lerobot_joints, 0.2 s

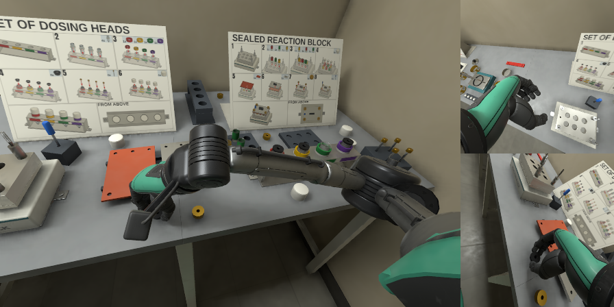R joints 66 45 -60 135 48 -80 41, 422 -33 28, 0 0 -100, 80 60 0, 19, tips 15 30 124, 24 64 125, 6 65 124, -10 41 57, -22 42 52. L joints 129 51 -79 59 84 -98 45, 615 381 336, -5 -36 -93, -84 -48 23, 44, tips 15 -17 124, 21 -76 125, 4 -76 125, -12 -76 122, -28 -78 110. Torso joints 164. Base. Head -26 30. Camera 182 -39 391, 64 -38 -67, -43 -90 10
{"right_j1.pos": 65.9, "right_j2.pos": 45.4, "right_j3.pos": -60.1, "right_j4.pos": 134.5, "right_j5.pos": 47.8, "right_j6.pos": -80.3, "right_j7.pos": 40.8, "right_grip.pos": 20, "right_thumb_x.pos": 14.9, "right_thumb_y.pos": 30.4, "right_thumb_z.pos": 123.8, "right_index_x.pos": 23.9, "right_index_y.pos": 64.5, "right_index_z.pos": 124.9, "right_middle_x.pos": 6.1, "right_middle_y.pos": 64.9, "right_middle_z.pos": 124.5, "right_ring_x.pos": -9.5, "right_ring_y.pos": 41.4, "right_ring_z.pos": 57.0, "right_little_x.pos": -21.6, "right_little_y.pos": 41.6, "right_little_z.pos": 51.6, "left_j1.pos": 129.4, "left_j2.pos": 50.5, "left_j3.pos": -79.0, "left_j4.pos": 59.0, "left_j5.pos": 83.8, "left_j6.pos": -97.8, "left_j7.pos": 45.1, "left_grip.pos": 46, "left_thumb_x.pos": 15.0, "left_thumb_y.pos": -17.3, "left_thumb_z.pos": 124.4, "left_index_x.pos": 21.2, "left_index_y.pos": -76.1, "left_index_z.pos": 125.2, "left_middle_x.pos": 3.7, "left_middle_y.pos": -76.0, "left_middle_z.pos": 125.2, "left_ring_x.pos": -12.5, "left_ring_y.pos": -76.3, "left_ring_z.pos": 121.6, "left_little_x.pos": -27.6, "left_little_y.pos": -78.3, "left_little_z.pos": 109.6, "t1.pos": 164.0, "forward.pos": 0.0, "left.pos": 0.0, "turn_left.pos": 0.0, "pan.pos": -25.9, "tilt.pos": 30.1}

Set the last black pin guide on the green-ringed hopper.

{"right_j1.pos": 68.7, "right_j2.pos": 45.2, "right_j3.pos": -57.0, "right_j4.pos": 135.2, "right_j5.pos": 52.6, "right_j6.pos": -83.3, "right_j7.pos": 40.5, "right_grip.pos": 5, "right_thumb_x.pos": 16.0, "right_thumb_y.pos": 40.3, "right_thumb_z.pos": 121.6, "right_index_x.pos": 22.9, "right_index_y.pos": 59.0, "right_index_z.pos": 123.3, "right_middle_x.pos": 6.1, "right_middle_y.pos": 59.9, "right_middle_z.pos": 123.0, "right_ring_x.pos": -10.5, "right_ring_y.pos": 42.4, "right_ring_z.pos": 56.1, "right_little_x.pos": -21.3, "right_little_y.pos": 41.7, "right_little_z.pos": 51.4, "left_j1.pos": 129.4, "left_j2.pos": 50.5, "left_j3.pos": -79.0, "left_j4.pos": 59.1, "left_j5.pos": 83.8, "left_j6.pos": -97.8, "left_j7.pos": 45.1, "left_grip.pos": 45, "left_thumb_x.pos": 14.9, "left_thumb_y.pos": -16.5, "left_thumb_z.pos": 124.6, "left_index_x.pos": 21.1, "left_index_y.pos": -76.2, "left_index_z.pos": 125.1, "left_middle_x.pos": 3.7, "left_middle_y.pos": -76.0, "left_middle_z.pos": 125.2, "left_ring_x.pos": -12.4, "left_ring_y.pos": -76.5, "left_ring_z.pos": 121.6, "left_little_x.pos": -27.6, "left_little_y.pos": -78.5, "left_little_z.pos": 109.6, "t1.pos": 164.0, "forward.pos": 0.0, "left.pos": 0.0, "turn_left.pos": 0.0, "pan.pos": -25.9, "tilt.pos": 30.1}
